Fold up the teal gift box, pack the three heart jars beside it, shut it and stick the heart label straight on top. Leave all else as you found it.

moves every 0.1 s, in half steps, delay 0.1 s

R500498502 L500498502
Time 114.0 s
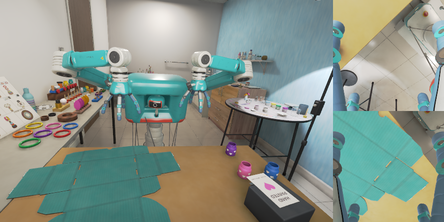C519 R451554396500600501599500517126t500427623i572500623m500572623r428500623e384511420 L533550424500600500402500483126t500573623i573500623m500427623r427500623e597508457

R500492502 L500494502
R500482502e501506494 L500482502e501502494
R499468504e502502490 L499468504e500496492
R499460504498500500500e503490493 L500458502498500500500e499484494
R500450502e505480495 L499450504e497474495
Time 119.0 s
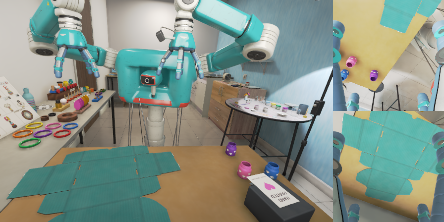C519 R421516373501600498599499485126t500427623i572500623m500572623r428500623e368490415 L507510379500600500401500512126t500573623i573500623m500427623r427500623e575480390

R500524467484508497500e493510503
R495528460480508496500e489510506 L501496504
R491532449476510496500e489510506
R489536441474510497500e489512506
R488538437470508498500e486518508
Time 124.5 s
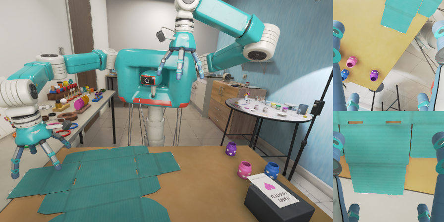C519 R405580346506599511454513412126t500427623i572500623m500572623r428500623e379514407 L507512379500600500401500513126t500573623i573500623m500427623r427500623e575480390

R540570514 L461598511496512501500e487536485
R546578517 L457612510496514501500e477554479
R536562513 L457610512495514503500e473556481
R519530508 L457610514495514503500
L457610512493512503500
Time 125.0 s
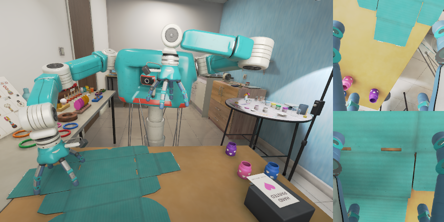C519 R414596349506599511454513412126t500427623i572500623m500572623r428500623e384523407 L496541382498600497403499525126t500573623i573500623m500427623r427500623e569493385

L459610513494512501500
L459608513496514501500
L457610510496514501500
L457610510493514503500
L459610513493512503500
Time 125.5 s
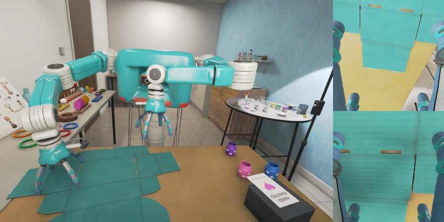C519 R414596349506599511454513412126t500427623i572500623m500572623r428500623e384523407 L485569384497600493407499536126t500573623i573500623m500427623r427500623e560507383

L459610513496512501500
L457610512496514501500
L466588510496512501500
L484542507
L497508504
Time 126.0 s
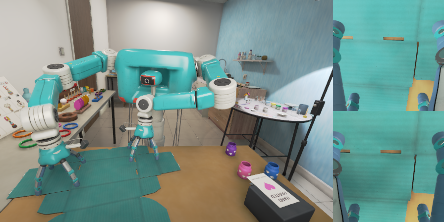C519 R414596349506599511454513412126t500427623i572500623m500572623r428500623e384523407 L475596387494599489411500546126t500573623i573500623m500427623r427500623e548525385

hold
R500498502
hold
hold
L500492502
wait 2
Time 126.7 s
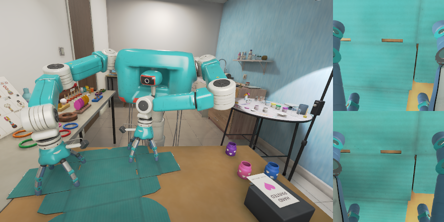C519 R414596349506599511454513412126t500427623i572500623m500572623r428500623e384523407 L475596387494599489411500546126t500573623i573500623m500427623r427500623e548525385

hold
R500504502 L502504502
R500512502 L502512502498500500500
R500516502 L500516502
R500516502 L500514500
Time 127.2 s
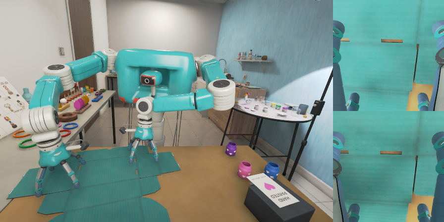C519 R414598349506599511454513412126t500427623i572500623m500572623r428500623e385524407 L475598387494599489411500546126t500573623i573500623m500427623r427500623e548526386

R499516504 L500514500
R499516504 L502512502
R498508502 L502506502
L500502502
R498504502
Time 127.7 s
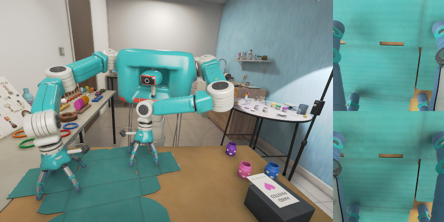C519 R414601349505599510454511412126t500427623i572500623m500573623r428500623e386525407 L475600387494599489411500546126t500573623i573500623m500427623r427500623e548528386

hold
hold
R501500506 L498500498
R504498513 L498498491
R510496522502508500500 L507496487498504502500
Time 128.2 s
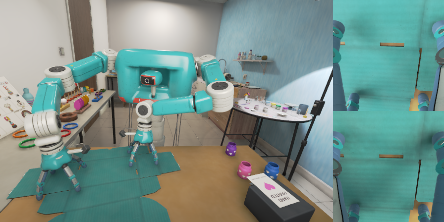C519 R414601350505599510454512412126t500427623i572500623m500574622r428500623e384525407 L475601386495599489411500546126t500573623i573500623m500427623r426500622e547528386

R517496530502518500500 L519496487498512502500r502500501
R522496535500524498500m500498501 L531498486500518500500
R525498539500526498500 L538498481500520500500
R527498542502528498500m500496502 L541498479498522500500r503500501
R529498540502528498500 L542498482498522500500
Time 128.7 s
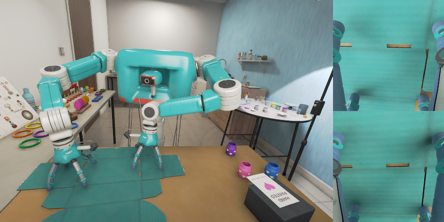C519 R420601359507599509436512424126t500427623i572500623m500578621r428500623e378525410 L483601381493599490420500559126t500573623i573500623m500427623r425500622e556525385

R531498540500528500500m500492503 L540498481500522500500r504500502
R529498540500526500500m500491504 L541498479500524500500
R518500526502516498500m500490504 L541498477500524500500r503500501
R506500509502506498500 L537498478500522500500r503500501
Rm500491503 L523498486500514502500
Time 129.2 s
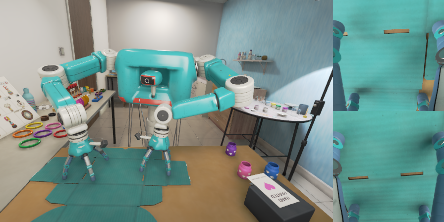C519 R426601366508599507424511436126t500427623i572500623m500575622r428500623e375525412 L493600376491599492434500575126t500573623i573500623m500427623r428500623e566521386

hold
hold
Rm500492503
R500500502m500491503
R498488500 Lr501500500
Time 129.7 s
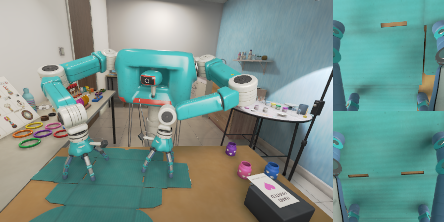C519 R426601366508599507424511436126t500427623i572500623m500573623r428500623e375525412 L495600375490599492435500576126t500573623i573500623m500427623r428500624e567521386

R495476495502498498500
R483478481500492498500m500497501
R469488468500488500500m500504499
R469500468500488500500m500506498 Lr500500501
R476506475500490500500m500506498
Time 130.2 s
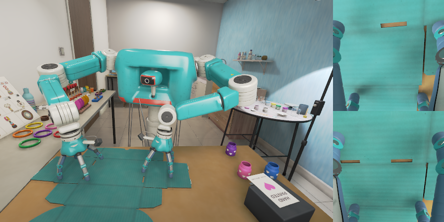C519 R421598360508599509429512431126t500427623i572500623m500569624r428500623e375523411 L494600375490599492435500576126t500573623i573500623m500427623r428500623e567521386

R488516488
R496520497 Lr501500500
R500514500
hold
Lr500500499
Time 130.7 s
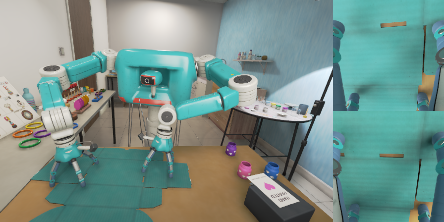C519 R419601358508599508430511429126t500427623i572500623m500573623r428500623e377525411 L495600375490599492435500576126t500573623i573500623m500427623r428500624e567521386

hold
Lr499500500
R503500507
R508500512
R512500514m500499501 L502498500500502500500
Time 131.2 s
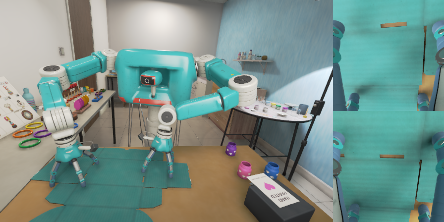C519 R420601359507599508430511429126t500427623i572500623m500575622r428500623e377525411 L494600375490599492435500576126t500573623i573500623m500427623r427500623e567521386

R511498516 L506498501
R511498516500504498500m500496502 L513498498498506500500
R513498517500506498500m500495502 L519498497498508500500
R513498519500508498500m500494502 L521498498500508500500
R513500519502508500500m500493502 L521498498500510500500r501500500
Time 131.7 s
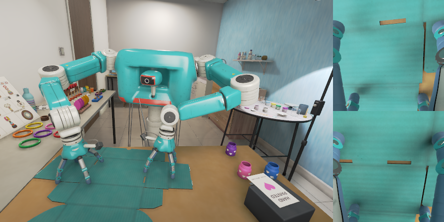C519 R423601363508599508427511432126t500427623i572500623m500575622r428500623e375525412 L498600374490599492439500580126t500573623i573500623m500427623r427500623e570520387

R513500517502508500500 L521498498500510500500
R515498517500506498500m500493503 L519498497500508500500
R515498519500506498500 L510498500500506500500
R513498519500506498500 L504498501
R508500512m500493503
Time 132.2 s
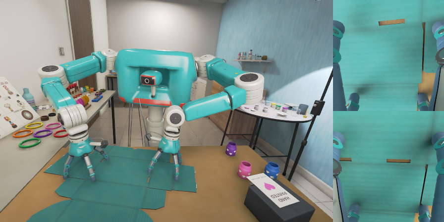C519 R426601367509599507424511436126t500427623i572500623m500574623r428500623e374525412 L501600374490599493445500583126t500573623i573500623m500427623r428500623e573519387

R503500505502502500500
hold
hold
R500500502500500498500
Rm500493502
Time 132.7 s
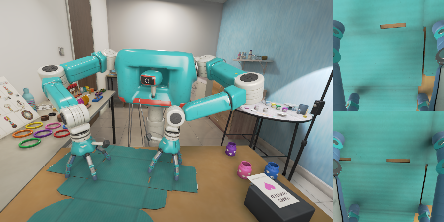C519 R427601367508599507423511437126t500427623i572500623m500573623r428500623e374525412 L502600373490599493445500583126t500573623i573500623m500427623r428500623e573519387

Lr499500500
hold
Rm500493503
hold
hold
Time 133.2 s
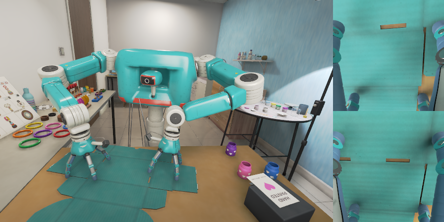C519 R427601367508599507423511437126t500427623i572500623m500573623r428500623e374525412 L501600373490599493445500583126t500573623i573500623m500427623r427500623e573519387

R500486502 L500486502t500492500i491500500m500509500r509500500
R506476499 L495474505498498500500t500488500i488500500m500512500r513500500
R533472488495500505500 L476470530492492499500t500489500i489500500m500511500r511500500
R564480475492500511500m500503499 L454474559487484495500t500491499i490500499m500510499r510500499
R584490465490500512500m500505498 L445478577485480495500t500494500i489500500m500511500r511500500
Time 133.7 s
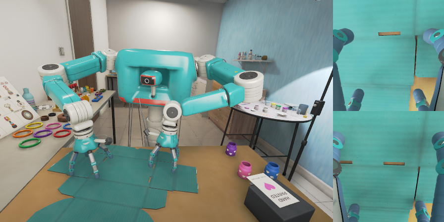C519 R433597365505600504422506437126t500427623i572500623m500567625r428500623e380523409 L496595380492599487440505580105t500559623i559500623m500441623r441500623e569518386

R586500465490500510500m500505498 L441480585485480495500t500495500i489500500m500511500r511500500
R555500480495500507500 L439482586485482495500t500495500i488500500m500512500r512500500
R520496494 L437484586485482495500t500494500i488500500m500512500r512500500
L435486585485480495500t500492500i488500500m500512500r512500500
L442488579484482497500t500491500i488500500m500512500r512500500
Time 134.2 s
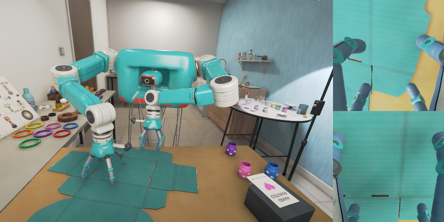C519 R445597359499600500422500437126t500427623i572500623m500572624r428500623e393523404 L480591402500596473428519566078t500550623i542500623m500458623r458500623e544524385

R500498502 L466492551490488498500t500491500i488500500m500512500r512500500
L488496518t500491500i488500500m500512500r512500500
Lt500488500i494500500m500506500r506500500
Lt500488500i494500500m500506500r506500500
Lt500488500
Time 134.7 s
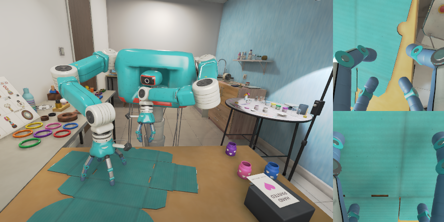C519 R445597359499600500422500437126t500427623i572500623m500572624r428500623e393524404 L476591408502595469424522561048t500533623i528500623m500472623r472500623e535526387

Lt500496499i491500498m500509498r509500498
Lt500491496i483500493m500517493r517500493
R500502502 Lt500497499i497500499m500503499r504500499
R500512502 Lt500499501i506500502m500494502r494500502
R502518502
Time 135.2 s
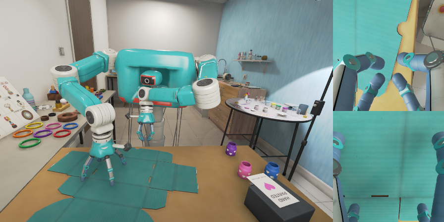C519 R445599359499600500422500437126t500427623i572500623m500572624r428500623e393524404 L476591408502595469424522562031t500524622i519500621m500481621r481500621e535526387

R502520500
R502520500498500500500
R502520502
R502514502
hold
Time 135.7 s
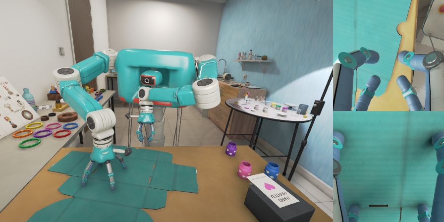C519 R445603359500600500422500437126t500427623i572500623m500573623r426500623e395526405 L476591408502595469424522562037t500525623i525500623m500475623r475500623e535526387

hold
R501522504r502500501 L502524500
R501530504 L504548501500502498500
R499532504 L502548500501502494500
Rr503500501 L498532498501500492500
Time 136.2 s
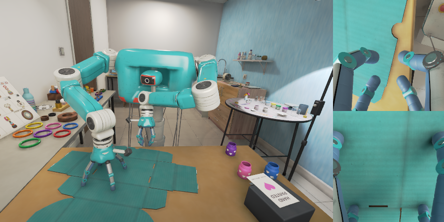C519 R445603359500600500422500437126t500426623i573500623m500573623r426500622e395527405 L476598409504595469425523562037t500525623i525500623m500475623r475500623e534530388

Rt500502501m500499500 L498516498501500494500
Rr504500502 L500504498
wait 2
Rm500498501r505500502
Rt500503501i501500500
Rr506500502 L501500496
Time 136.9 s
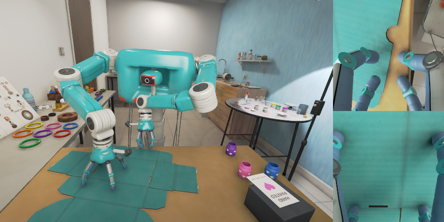C519 R445603359500600500422500437126t500426623i573500623m500574622r425500622e395527405 L476600409506595469426525562037t500525623i525500623m500475623r475500623e533531389

Rr506500503 L501500494
Rt500503502
Rt500504502m500497502r507500503 Lt500500501
hold
Rr508500503
L500500492500496498500t500501500
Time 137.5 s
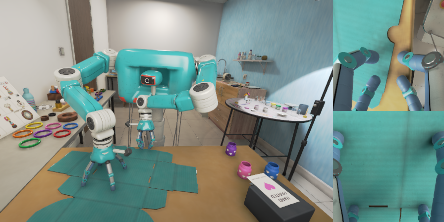C519 R445603359500600500422500437126t500426623i573500623m500573623r426500623e395527405 L476600408506595469426525562036t500524623i525500623m500475623r475500623e533531389

L499500486500490498500
R499532504m500497501 L499502482500488498500
Rt500505502r509500503 L499502482500488498500
L501500484499488506500t500502501
L505498487496492524500
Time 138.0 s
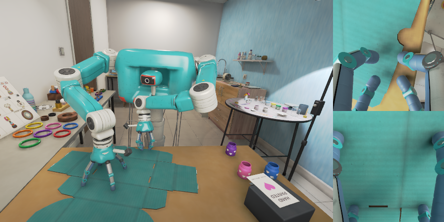C519 R445603359500600500422500437126t500426623i573500623m500573623r426500622e395527405 L477601406509595471420524555036t500525623i525500623m500475623r475500623e534531389

Ri501500499m500496501r510500504 L507496487491496535500
L507494487490496541500
L503494486491504535500
Rr511500504 L499494484494516521500t500498499
Rt500506502m500495502 L497496483496526509500t500497499
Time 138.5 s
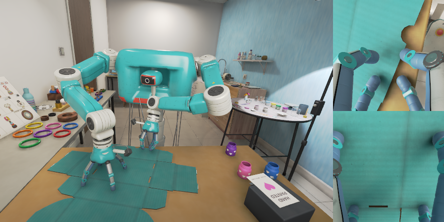C519 R445603359500600501422500437126t500426623i573500623m500574622r426500623e395527405 L478600405481593467419504559040t500528624i525500623m500475623r475500623e549532387

L493496482495532503500t500496499
Rm500495503r512500504 L494494487494536501500t500495499
L496488491491538502500
Rm500494503 L497476493491534502500t500498499
Rr513500504 L498454487492522500500t500501500r505500499
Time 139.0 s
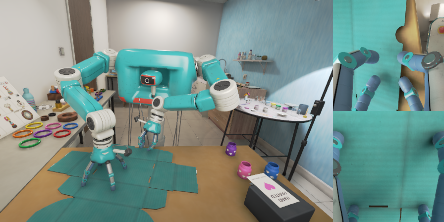C519 R445603359500600500422500437126t500427623i573500623m500574623r426500623e395527405 L477598405470591470439506579035t500524623i525500623m500475623r470500624e552527386

Ri500500501 L497452485496512501500r507500498
Rt500507502 L498472487r508500498
L500490492498502500500r510500497
Lr510500497
Rt500507503m500493502r514500505 Lr511500496
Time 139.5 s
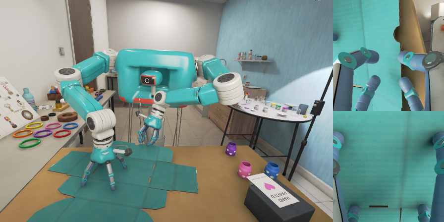C519 R445603359500600500422500437126t500427622i573500623m500574623r426500622e395527405 L477592403467590471446508584037t500525623i525500623m500475623r470500624e553520384

Lr512500496
Ri499500500 L497482481498500500500r512500496e499478496
L495458462498498500500r513500496e501454492
Rt500508503 L490448443496496497500r513500496
Rm500493503r515500505 L489458427495494495500r513500496
